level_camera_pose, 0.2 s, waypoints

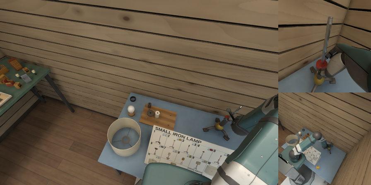R 590 770 409, -8 85 52, 99 -1 16, 22, tips 15 20 124, 15 71 126, 7 45 63. Base. Camera 1693, 0 78 63, 100 0 0
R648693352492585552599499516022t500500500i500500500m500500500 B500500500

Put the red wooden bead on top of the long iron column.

R648693352492585552599499516007t500506499i502496499m500499505
